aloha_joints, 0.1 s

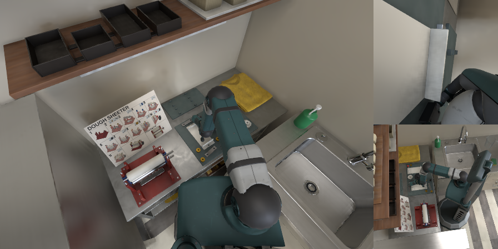R joints -10 83 92 -53 -62, 648 79 25, 62 -43 -66, 58 82 0, 10, tips 15 30 124, 15 66 125, 6 44 66. Torso joints 884. Base. Camera 8 174 971, 53 1 -85, 1 -100 0
[-0.171, 1.443, 1.611, -0.931, -1.087, 0.10, 0.015, 0.030, 0.124, 0.015, 0.066, 0.125, 0.006, 0.044, 0.066, 0.884, 0.000, 0.000, 0.000]

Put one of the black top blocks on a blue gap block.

[-0.170, 1.449, 1.608, -0.932, -1.093, 0.00, 0.015, 0.035, 0.123, 0.016, 0.059, 0.124, 0.006, 0.044, 0.066, 0.884, 0.000, 0.000, 0.000]
